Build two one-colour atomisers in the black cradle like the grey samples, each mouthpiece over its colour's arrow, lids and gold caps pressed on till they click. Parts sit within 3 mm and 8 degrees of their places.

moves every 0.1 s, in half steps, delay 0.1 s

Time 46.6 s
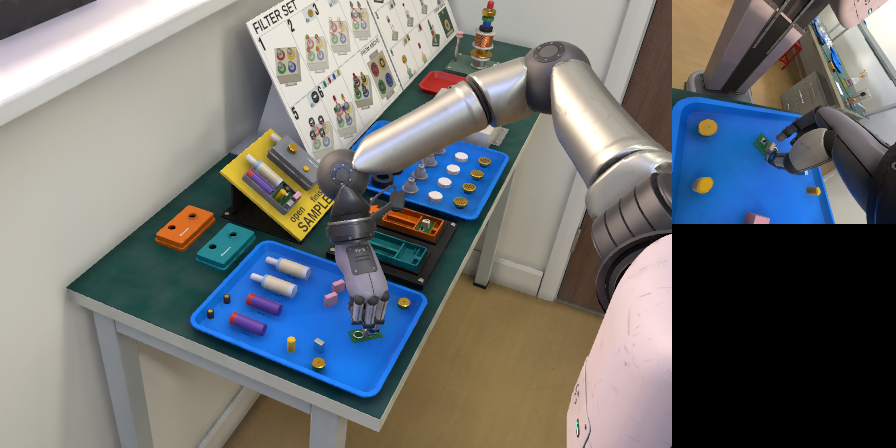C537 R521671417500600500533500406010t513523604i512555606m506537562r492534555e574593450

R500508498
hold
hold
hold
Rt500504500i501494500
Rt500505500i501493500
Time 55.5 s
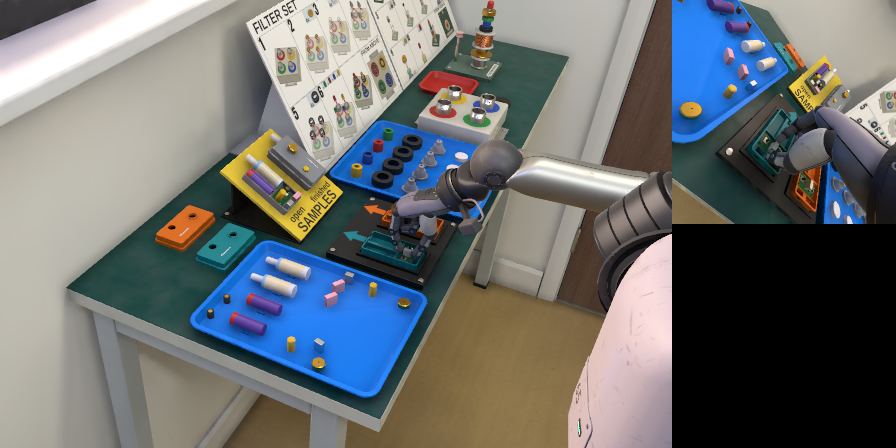C537 R537668457497600500408497540007t513525604i513552605m506537554r492536548e632628428

hold
R498498498
R498492498
R498486498
R498482498t500499500i500502500m500500502r500499502
R498486498i500500499m500498503r500499504
Rm500499506r500499504
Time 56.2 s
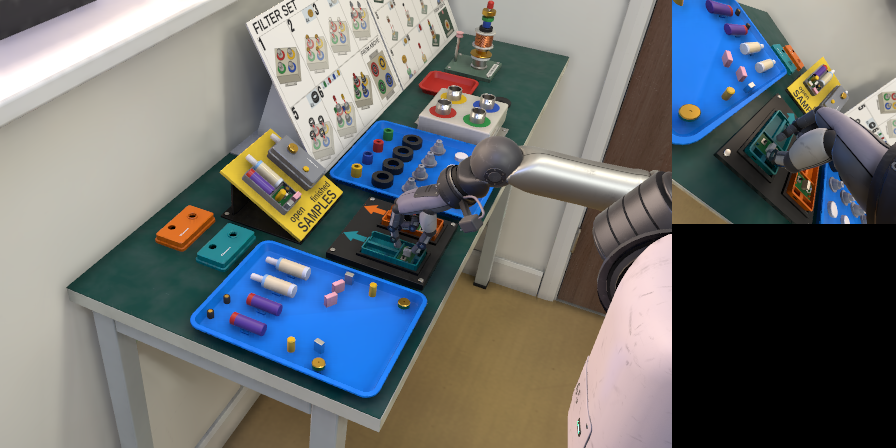C537 R537667457497600500408497540008t513526604i512556606m506537554r492536549e632627428

R498496500t500499500m500500504r500499504
Rm500500503r500499503
Ri500499500m500500502
hold
R493496495500496500500t500502500i500498500m499501502r500500501
R481488492500490500500t500506499i501494499m499501500r500500499
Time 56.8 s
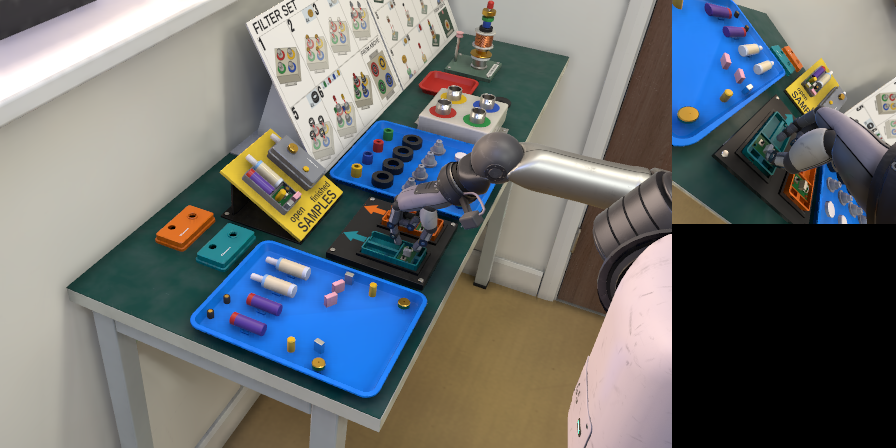C537 R537666457497600500408497540008t513524604i513555605m506536561r492534555e632627428

R456478481500476500500t500501500i500498500m500501501r500500501e468490534
R423466469500458498500t500499500i500501500m500500501e443476560
R393466455500440498500t500497501r500500501
R367470446502428498500i500501500m500500501
R354482440500418498500
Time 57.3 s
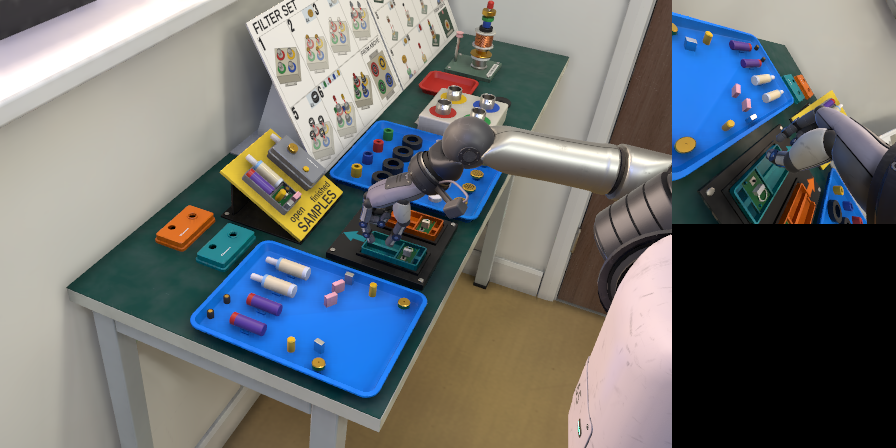C537 R523661451498600499401498514007t513525604i513553605m505536562r492534556e623623437

R348492438502414498500
R346500439502414498500
R346510441502416500500
R350518444502420502500e286428485
R358526443502426502500
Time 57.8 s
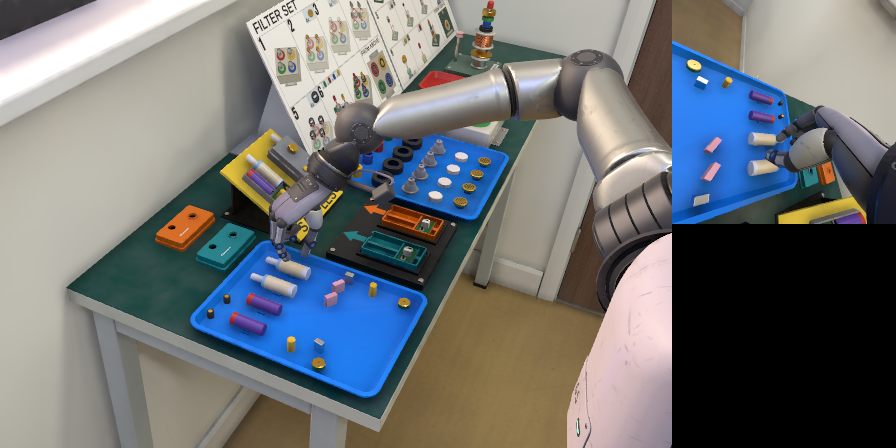C537 R492660439502600500412502452007t513525605i513553605m505536562r492534556e585595452

R384530446498438504500
R419524456498456504500
R453516472498472504500
R478506485
hold
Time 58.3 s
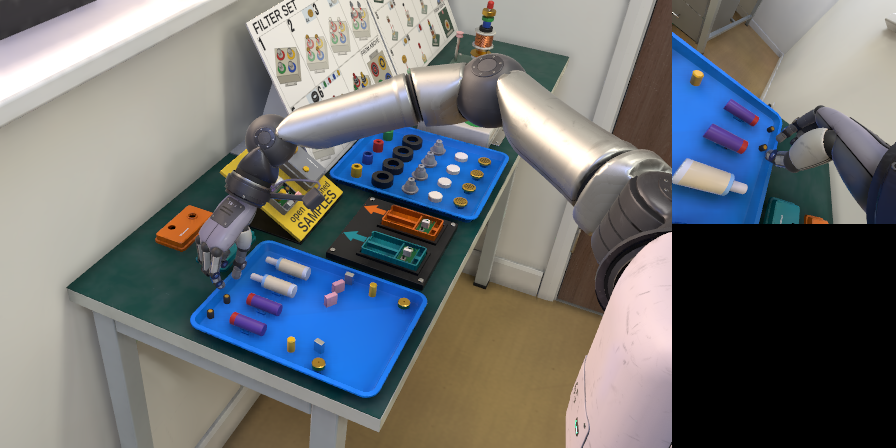C537 R471665430500600500436500423007t513525605i513553605m505536562r492534556e553596444

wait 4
R502498498
R504498500
hold
hold
hold
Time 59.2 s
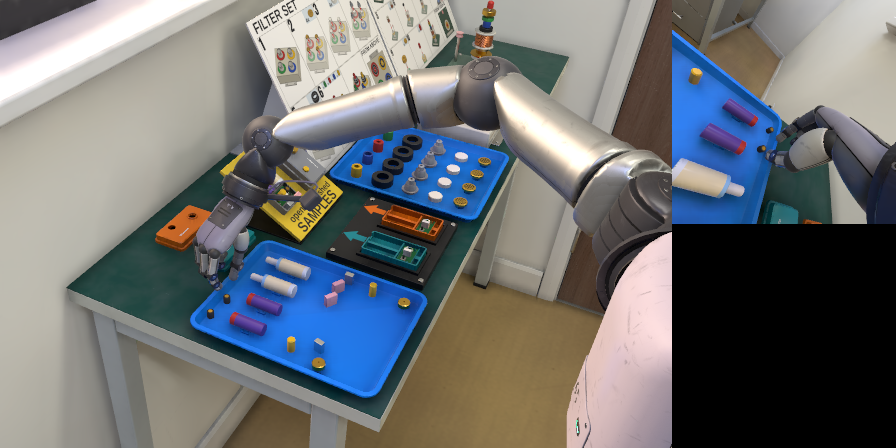C537 R471665430500600500436500423007t513525605i513553605m505536562r492534556e553596444

hold
R502518496
R502536496
R502542496
R500532498
R500518498
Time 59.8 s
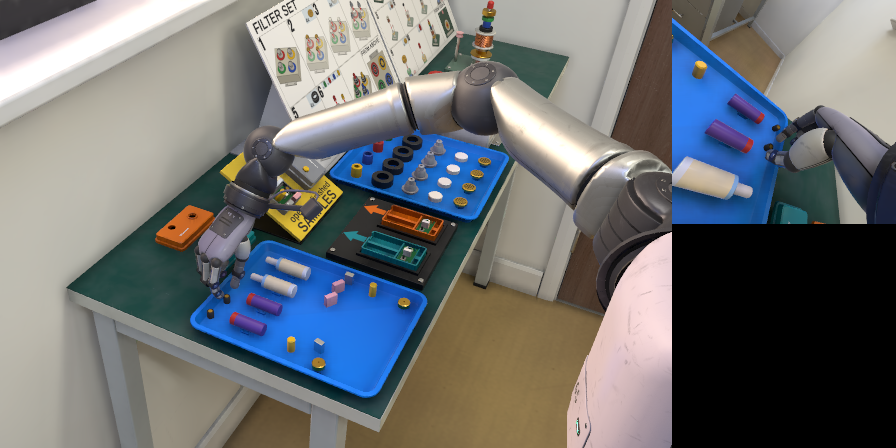C537 R471670430500600500436500423007t513525605i513553605m505536562r492534556e552598443

hold
hold
hold
Rt500505500i500497501
Rt500506500
Rt500506500i501495500
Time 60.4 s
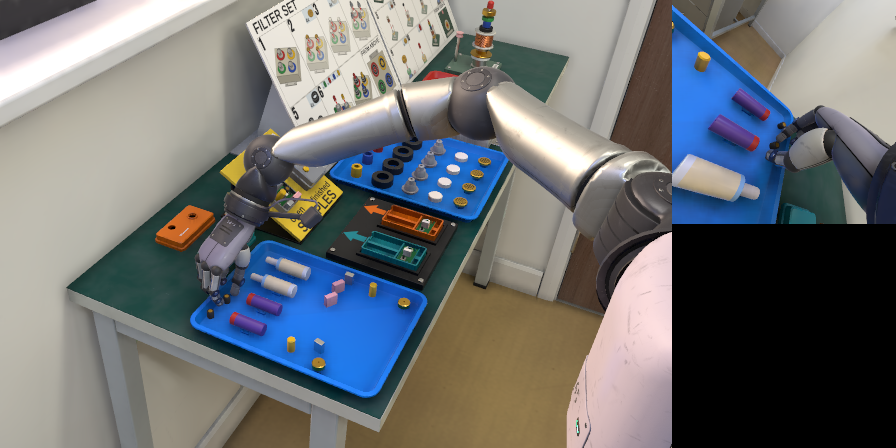C537 R471673430500600500436500423005t513527605i513552606m505536562r492534556e552599443

Rt500506500i501493500
hold
Rt500505498i500494498m500500499r500500499
Rt501506498i501494497m500500497r500500498
Rt501506497r500500497
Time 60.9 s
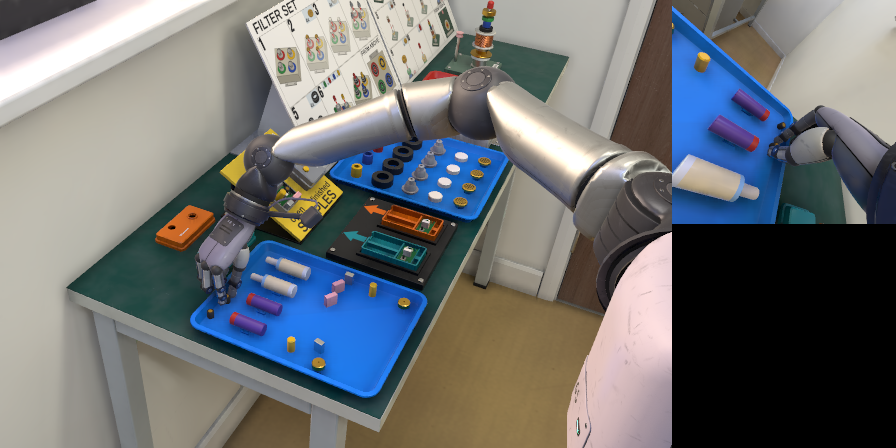C537 R471672430500600500436500423000t513530605i513549607m505536562r492534555e552599443

Rm500500497
Rm500500497r500500498
hold
hold
R500484498t500505499m500500499r500501498
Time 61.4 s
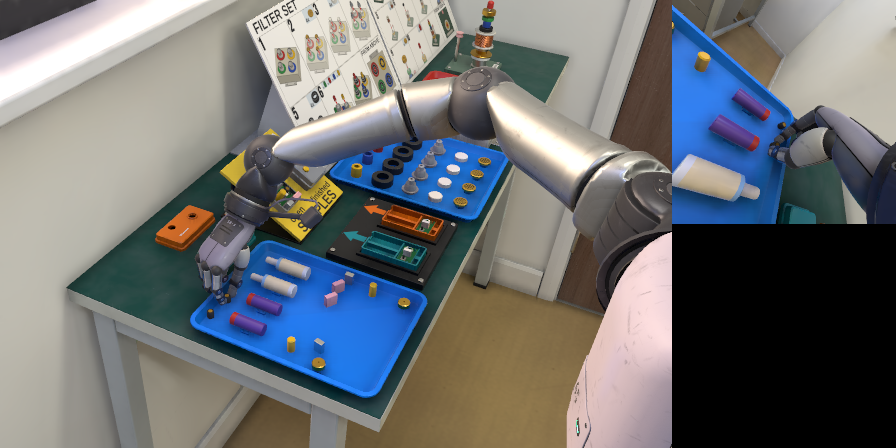C537 R471672430500600500436500423000t513531604i514549606m505537557r492534552e552599443

R502470500
R513456506500506500500
R530450516500514500500
R560460535502528500500
R588476555500542500500
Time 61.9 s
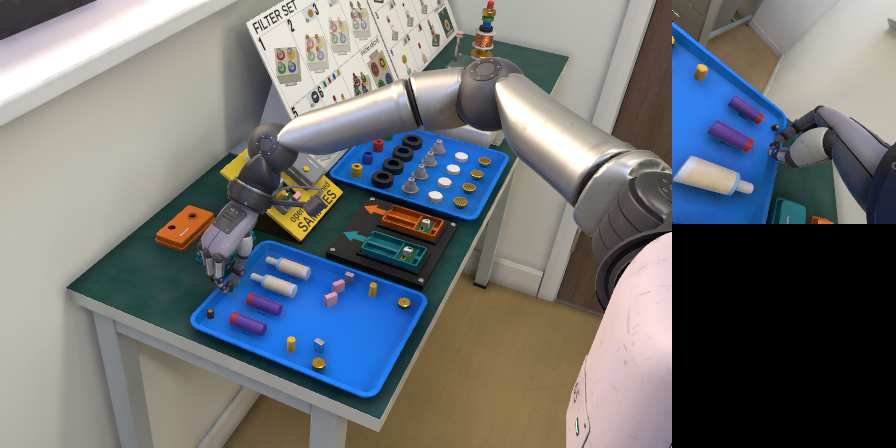C537 R474666432499600500432500426000t512530605i514549606m505537557r492535550e559594446

R614490570500556500500
R632496578498564500500e676532529
R638498579498568502500t502505498
R639498581498570502500
R639500581500570502500
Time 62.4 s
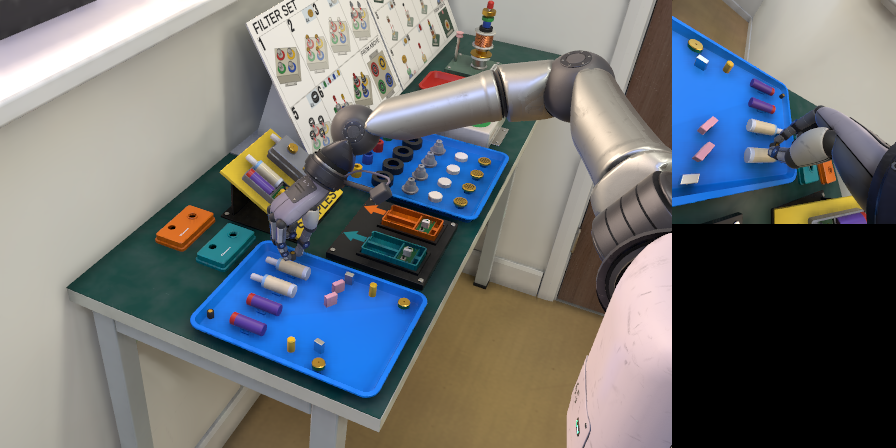C537 R500663448499600500408499461000t513530604i514549606m505537557r492535550e596603451

R639500585500570500500
R642500590502572500500
R644500592502572498500
R639500587502568498500
R627498580500562498500
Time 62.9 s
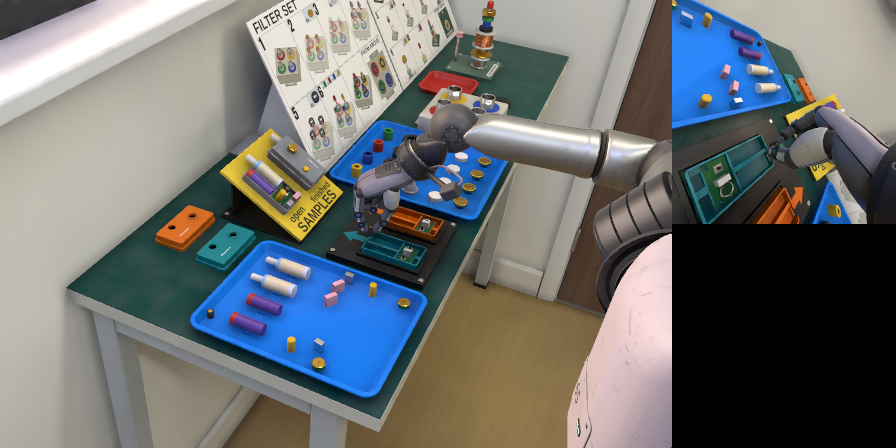C537 R526664464497600500400497507000t513530604i514549606m505537557r492535550e620621439

R603498565500550498500
R577500549500536498500
R545506528502522498500e519510478
R521510513e507508489
Re500506496
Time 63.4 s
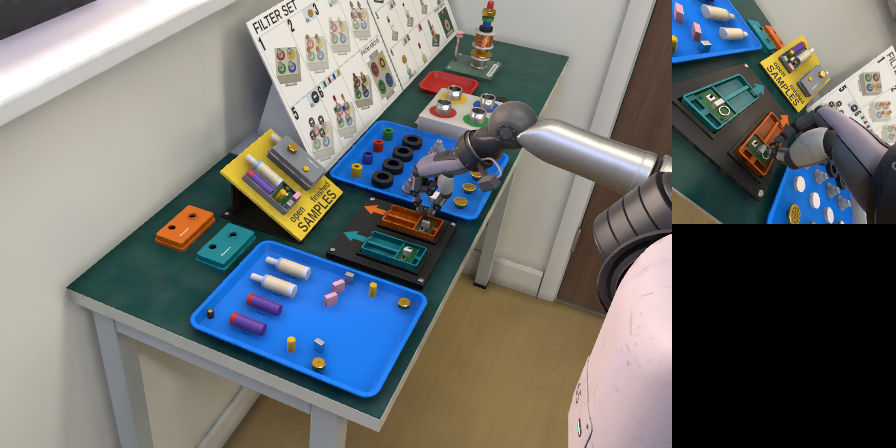C537 R547664478497600502409497542000t513530604i514549606m505537557r492535550e632626428

R500504500500500498500
hold
hold
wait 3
R496498500
hold
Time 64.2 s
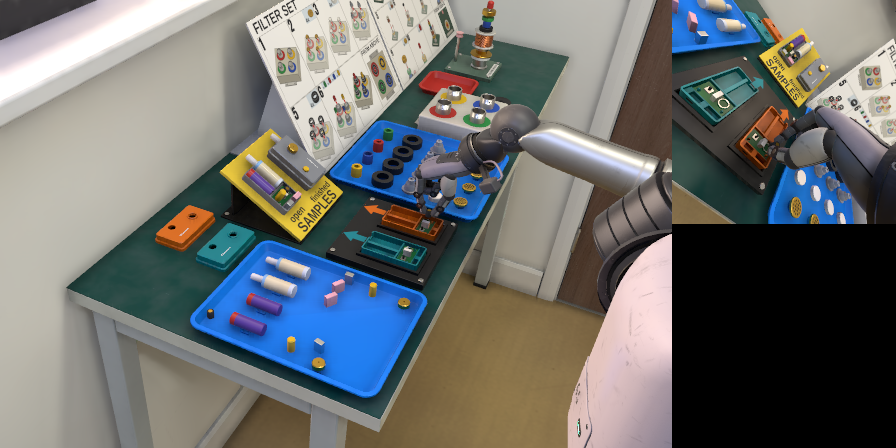C537 R547665478498600502409497542000t513530604i514549606m505537557r492535550e632626428

hold
R498500498
hold
hold
R498506498
R498512498
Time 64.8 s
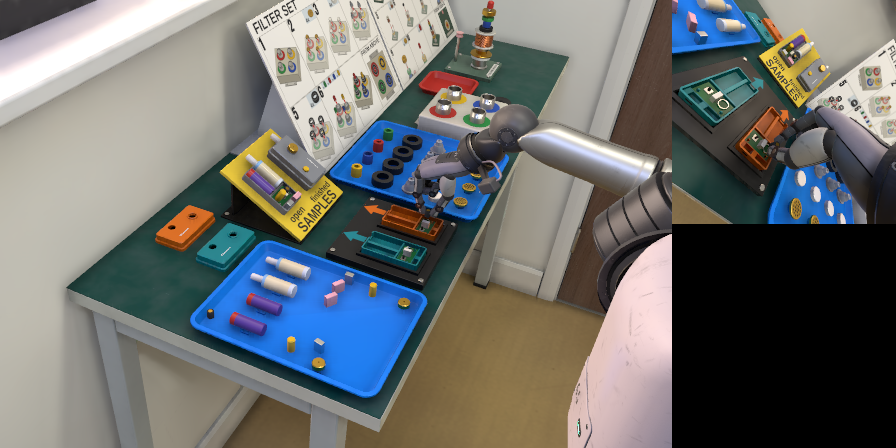C537 R547665478498600502409497542000t513530604i514549606m505537557r492535550e632626429

R500514498
R500512498
R498510498
hold
R498504498
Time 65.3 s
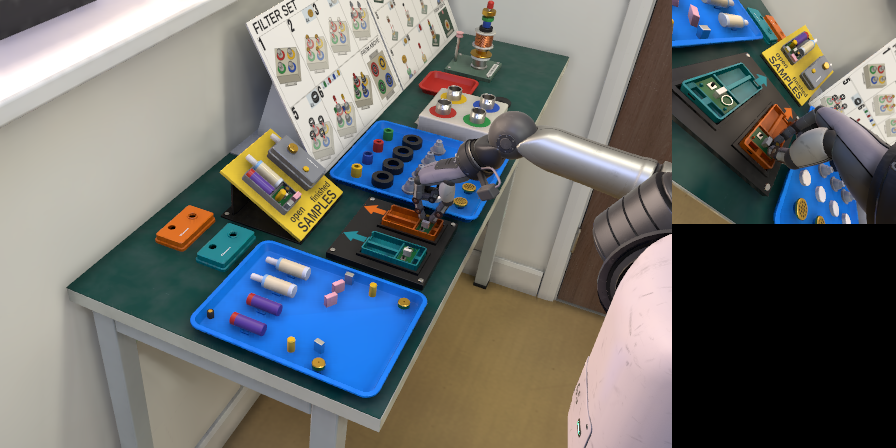C537 R547668478498600502409497542000t513530604i514549606m505537557r492535550e632626428

hold
hold
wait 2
Rt500503499i500497499
Rt500501500i500499500
Rt500499500i500501500
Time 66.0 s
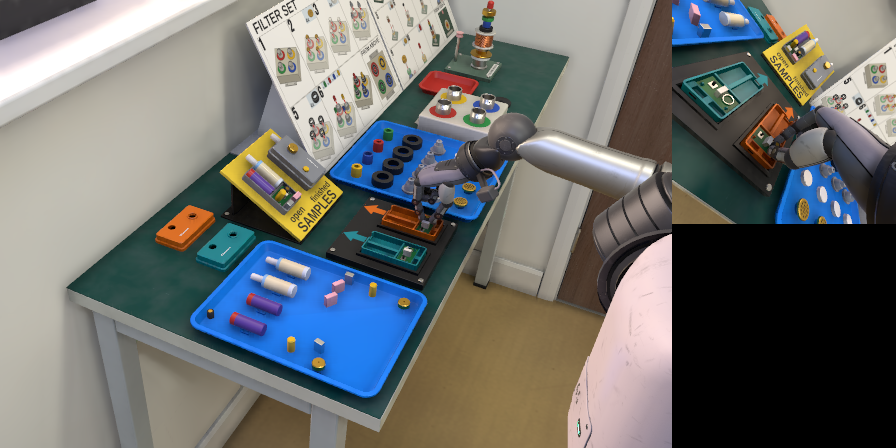C537 R547668478498600502409497542000t513530604i514549606m505537557r492535550e632627428

R498498500t500497500i500503500
Rt500496500i500504500
hold
Rt500499500
Ri499502500m500500501r500500501
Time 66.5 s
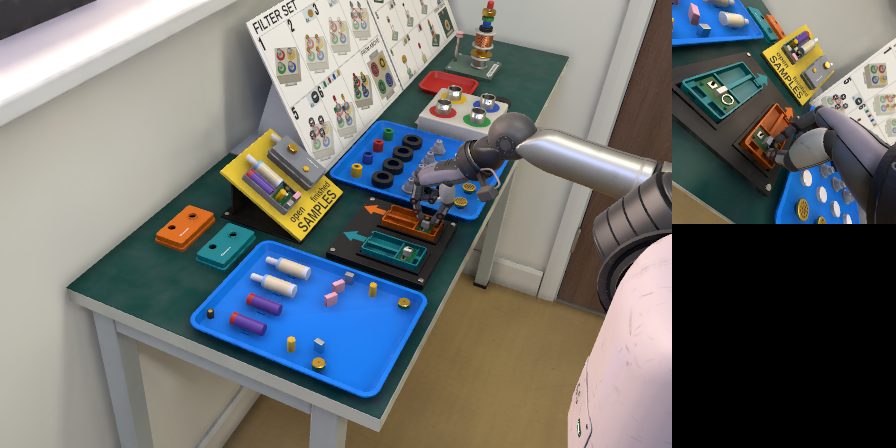C537 R547668478498600502409497542006t513526604i514552606m505537557r492535550e632627428

Rt500499500m500500502r500499503
R498494498m500501503r500499504
R498488498m500501503
R498482498m500500502r500500502
R500482498m500500502r500500502
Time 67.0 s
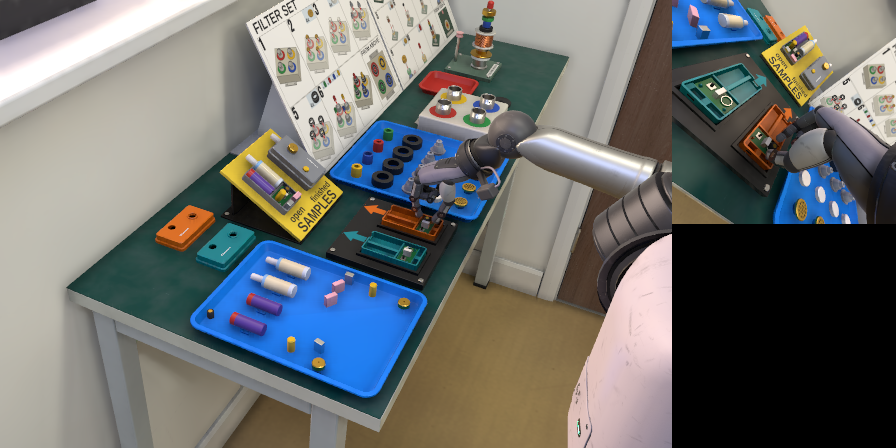C537 R547667478498600502409497542008t513525604i513554606m506537560r492534554e632626428

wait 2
Rm500500501
R498498498
Rm500499501
hold
R489496493500504500500
R478490485500512500500
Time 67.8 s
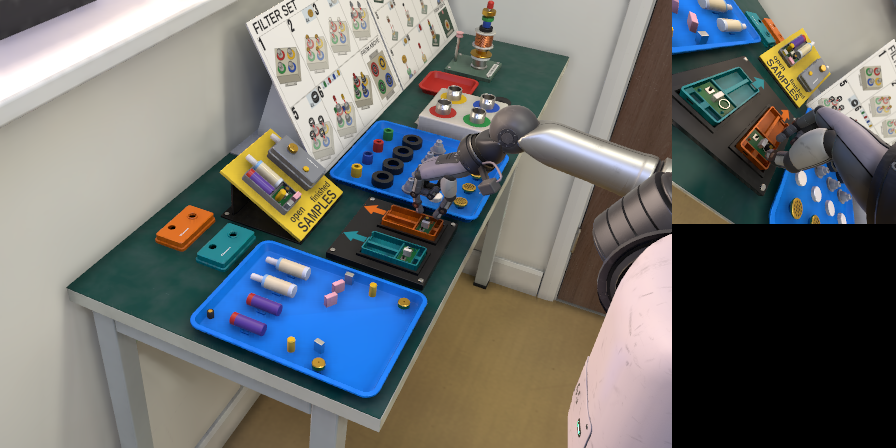C537 R547665478498600502409497542008t513525604i513554606m506537562r492534556e632626429

R452482466500526500500e484502514
R426474449500540500500e468498530
R398470429500554500500e439488555
R379470417498564500500
R377476415500566500500
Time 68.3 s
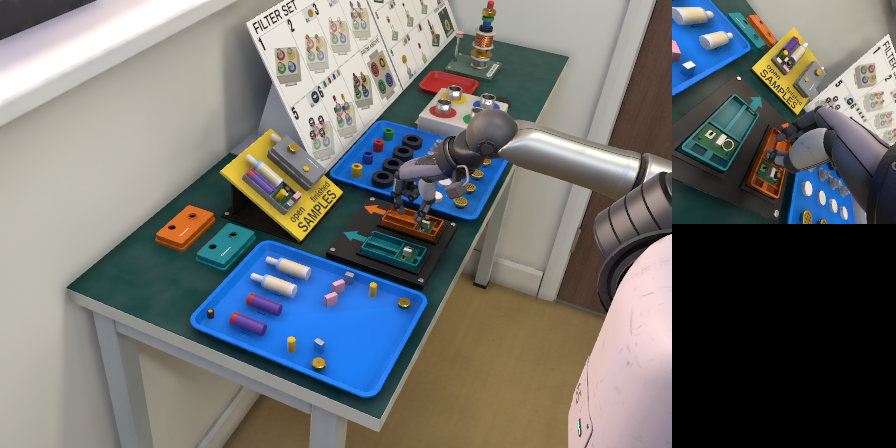C537 R536662470499600502420498560008t513525604i513554606m506536563r492534556e627625434

R386484422500564502500
R398490429500560502500
R409494435500556502500
R415496439500552500500e317336514
R413498439500552500500
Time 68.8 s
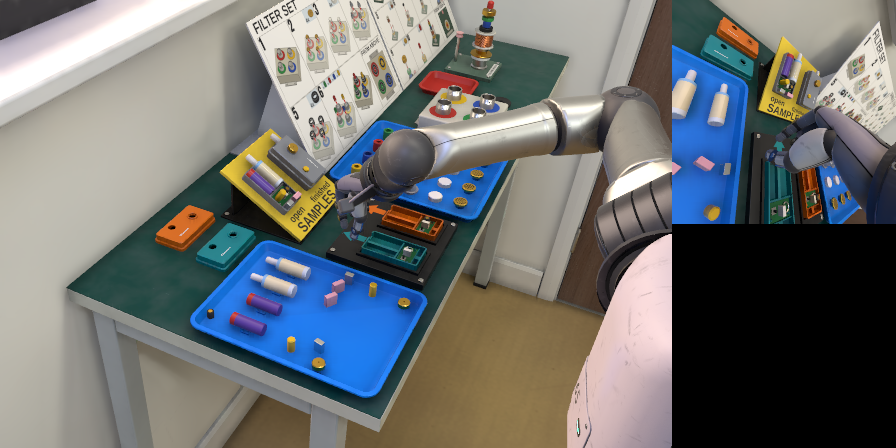C537 R512659454500600501454499589008t513525604i513554606m506536563r492534556e596603451

R397502431500558500500
R379506417500566502500
R367514403500572502500
R363522399500572502500e310522387
R375524402498568502500e341550384
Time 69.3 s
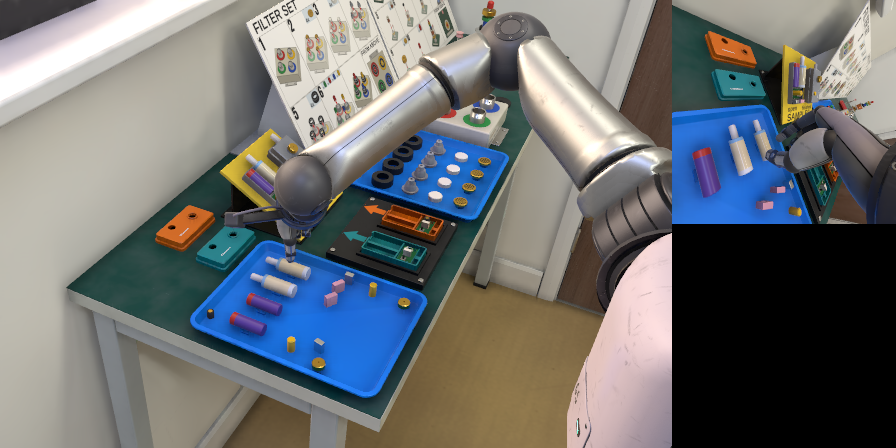C537 R490660440501600501498499600008t513525604i513554606m506536563r492534556e552582440

R392524413498560502500
R419516434498546502500
R445510455500532502500
R471504474
R487500488500508502500
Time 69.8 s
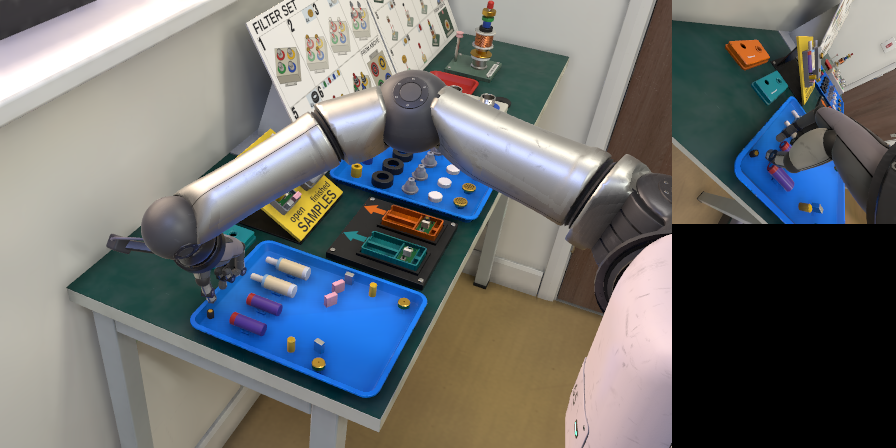C537 R468665423501600500539499592008t513525604i513554606m506536563r492534556e526592418

R497498496500502502500
hold
hold
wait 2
R504496500
hold
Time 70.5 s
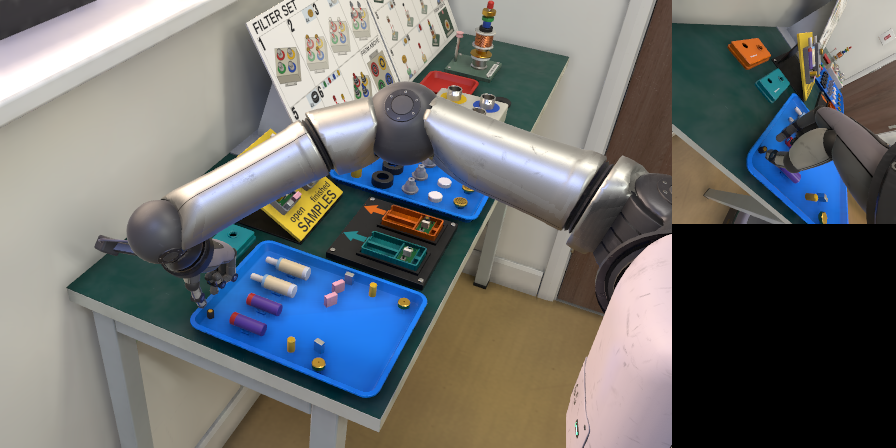C537 R466665422500600500542500591008t513525604i513554606m506536563r492534556e525593416

hold
hold
hold
R500518498
R500536498
R500542498
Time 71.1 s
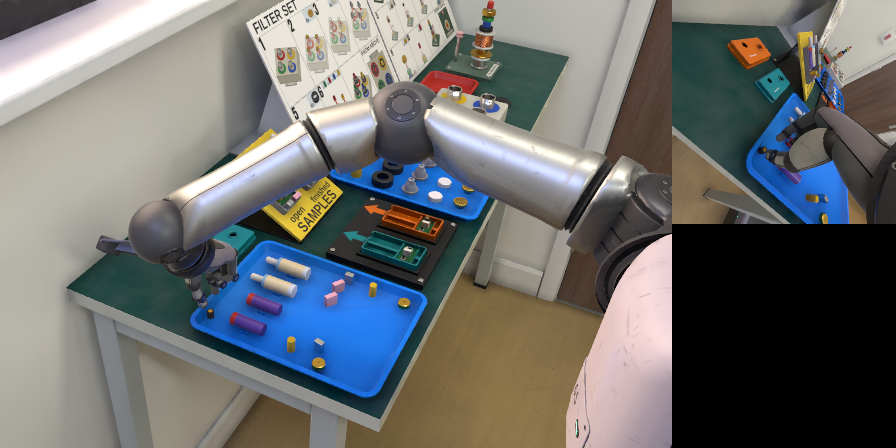C537 R467668422500600500542500591008t513525604i513554606m506536563r492534556e524594416

R500532498
R502518498
hold
hold
hold
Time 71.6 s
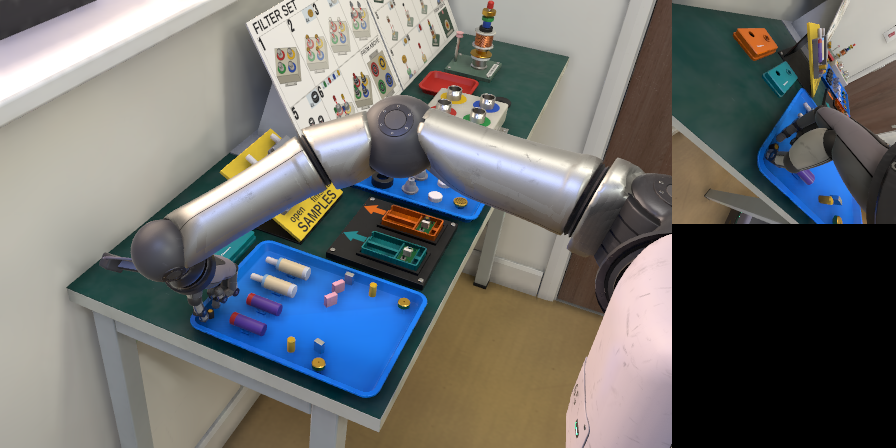C537 R466672422500600500542500591008t513525604i513554606m506536563r492534556e524597415

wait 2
Rt500505500i501494500
hold
Ri501493500
Rt500504500i501493500
Rt500502500i500496499
Rt500505498i501494497m500500498r500500498
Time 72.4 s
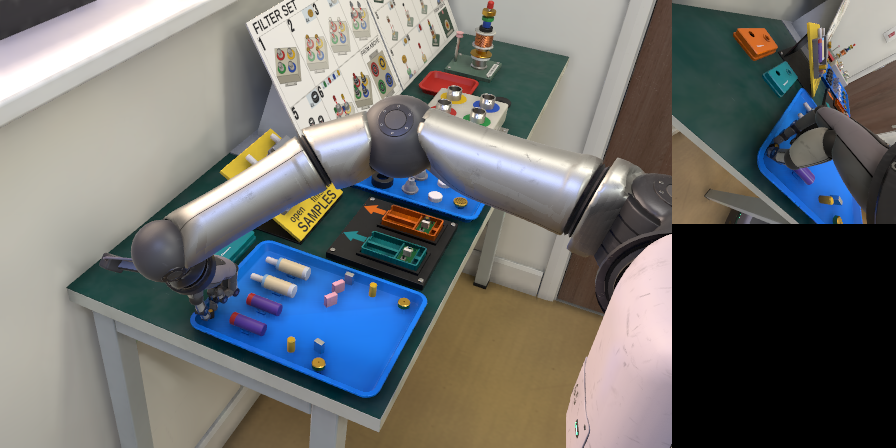C537 R466672422500600500542500591001t513529605i514548606m506536563r492534556e524597415

Rm500500497
Rt500508498i501493498r500500497
Rm500500497
Rr500500498
hold
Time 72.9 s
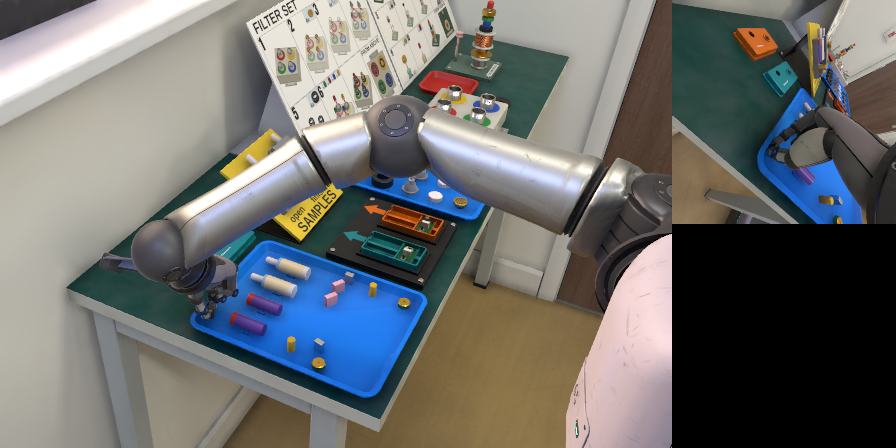C537 R466672422500600500542500591000t512530605i514548606m506536559r492534553e524597415

Rt501507498m500500498r500501498
Rt501506498
hold
hold
R500500496
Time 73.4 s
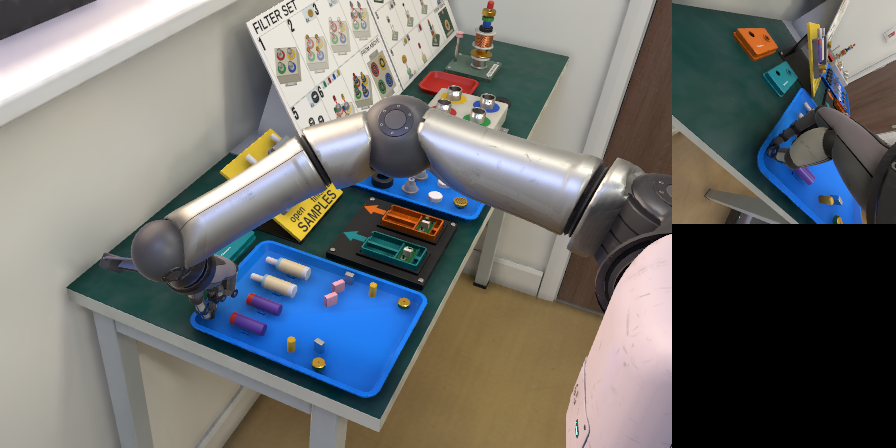C537 R466672422500600500542500591000t513530605i513547606m506536557r492535550e524597415

hold
hold
hold
R502488498
R504474498
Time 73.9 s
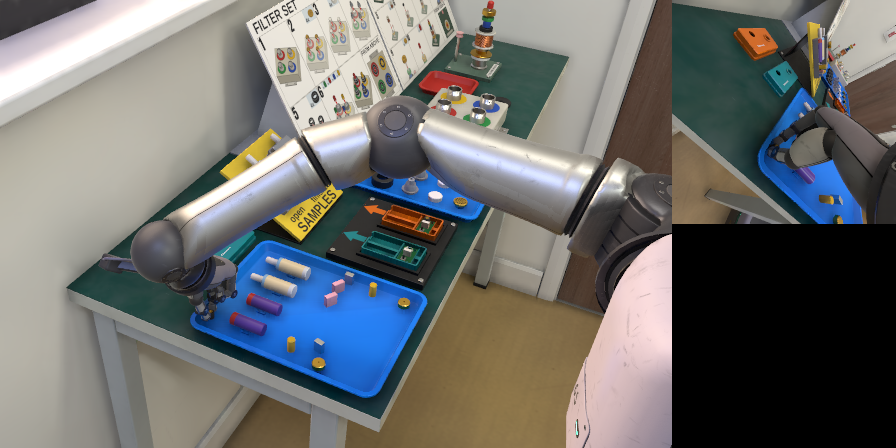C537 R466672422500600500542500591000t513530605i513547606m506536557r492535550e524597415

R512456503500494500500e515470522
R525448511500484500500e527460540
R549456526502468500500e554450567
R576472539502452500500
R604486553502436500500
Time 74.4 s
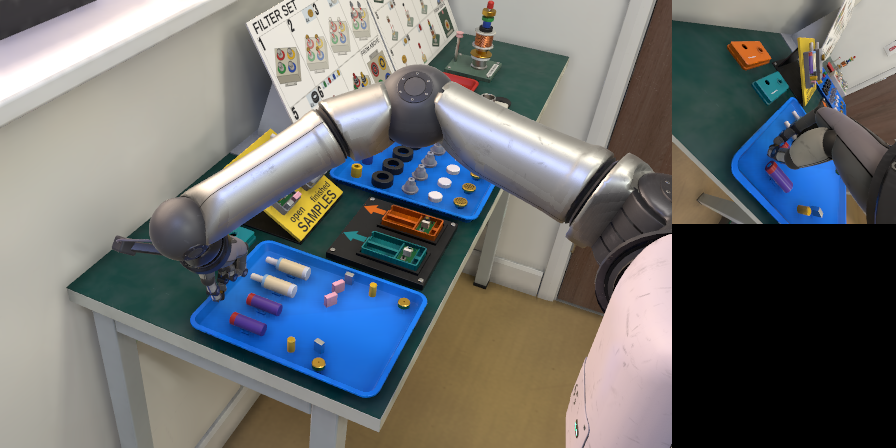C537 R473664426500600501527499596000t513529605i513547606m506536557r492535550e532588425

R626494561502424498500
R637498565500418498500e674480613
R638500561500418498500
R615500546500430500500t501507498
R589500533500444500500
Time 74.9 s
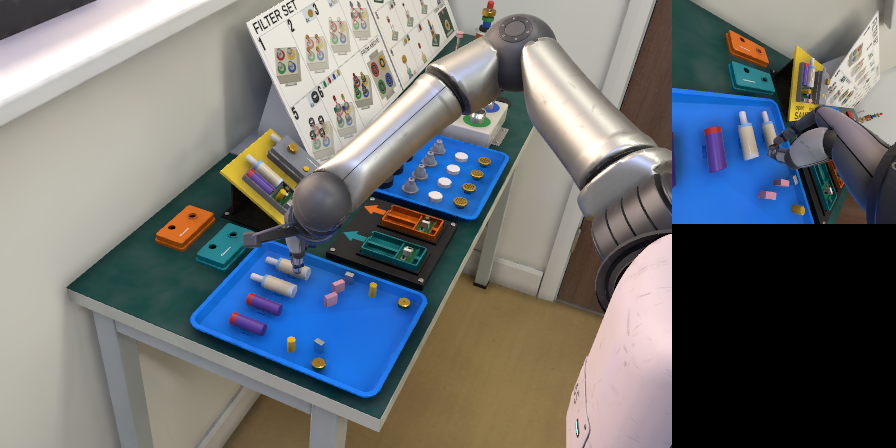C537 R498663440499600502475498597000t513530605i513547606m506536557r492535550e559583444

R567500526500456500500
R559502525500462500500
R558502523500462500500
R558502523500462500500e649676469
R561502525500460500500e635656446
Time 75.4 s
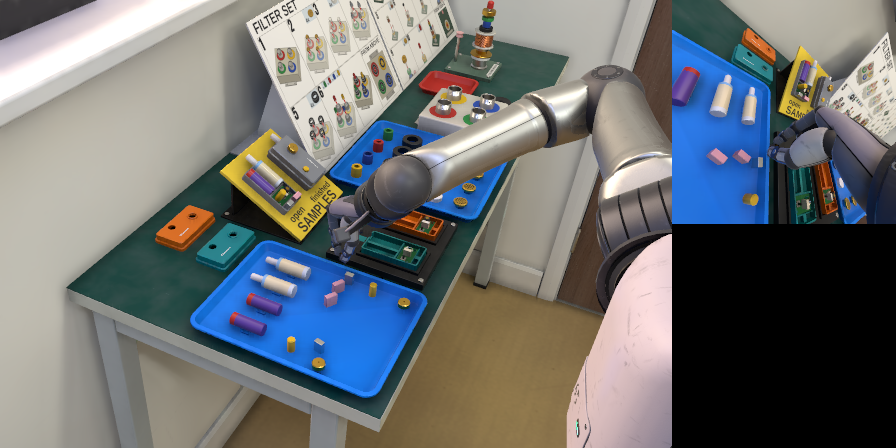C537 R513663446498600501445498583000t513530605i513547606m506536557r492535550e594600451

R565502532502460500500e620608436
R572500537504460498500e611570431
R583500544504452498500
R591500547502444500500
R583498544504450502500
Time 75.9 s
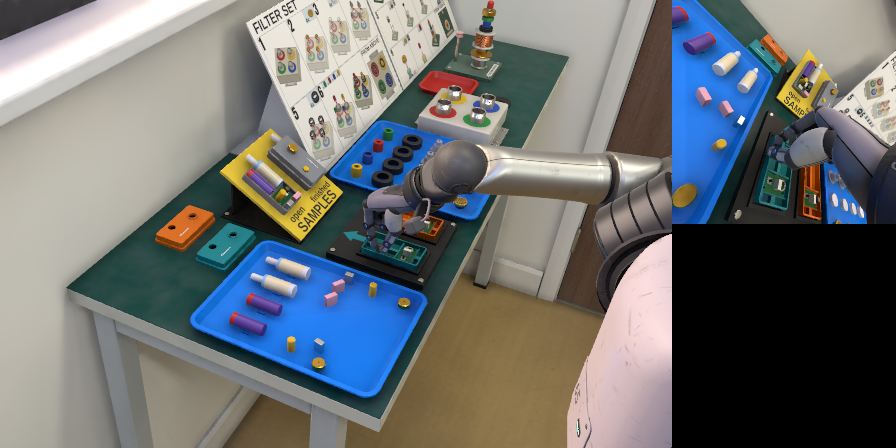C537 R530664454498600500418498558000t513530605i513547606m506536557r492535550e625626435

R564498534504462502500
R536504520502476500500
R515510508
hold
hold
